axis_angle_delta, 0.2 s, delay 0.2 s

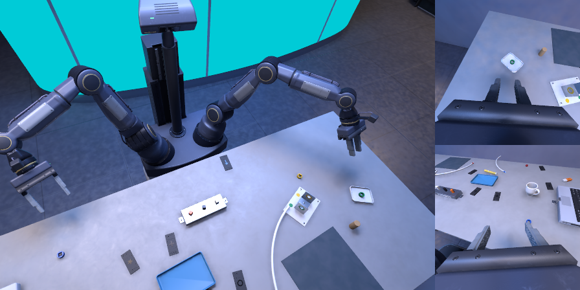R 295 -535 150, 76 26 -60, 35 -93 4, 76. L 566 549 153, 65 10 -75, 15 -99 0, 31. Base. Camera 794 -246 955, -49 30 -82, 44 89 7

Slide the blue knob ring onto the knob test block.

right position: 4.9 -2.6 -2.4; rotation: -0.25 0.94 0.25 7.3
left position: -2.8 0.1 1.1; rotation: -0.21 0.65 0.73 1.8
base: 0.0 0.0 0.0
